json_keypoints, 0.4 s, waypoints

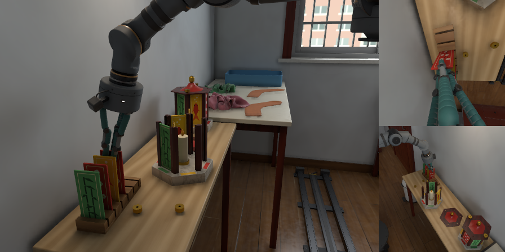R 790 -15 905, 26 1 -97, -80 -55 -22, 11. Base. Camera 397 611 1214, 26 -91 -31, -96 -27 -1
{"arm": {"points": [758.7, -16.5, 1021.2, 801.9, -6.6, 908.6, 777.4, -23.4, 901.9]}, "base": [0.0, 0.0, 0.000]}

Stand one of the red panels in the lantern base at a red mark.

{"arm": {"points": [744.0, -50.3, 1164.0, 774.8, -29.2, 1049.1, 759.8, -52.2, 1044.3]}, "base": [0.0, -0.2, 0.000]}
